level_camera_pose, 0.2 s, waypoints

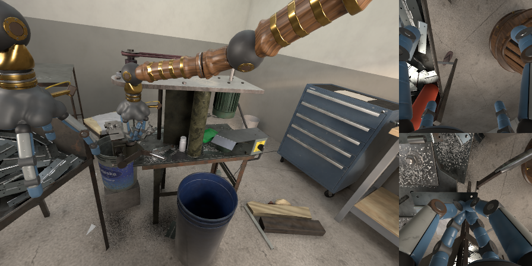R -239 454 712, -4 100 6, -28 5 -96, 2, tips 0 -10 178, 11 -1 179, -1 11 179, -11 0 179. L -342 321 356, 0 100 0, 88 0 47, 195, tips 0 110 179, 110 0 179, 0 -110 179, -110 0 179. Camera 643, 7 49 87, 99 -14 0
R440613428496600506472505404002t500500500i500500500m500500500r500500500 L415580339500600500588500547195t500500500i500500500m500500500r500500500

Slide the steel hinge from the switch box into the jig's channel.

R440614428496600506472505404000t500512493i480501488m501481488r519500488
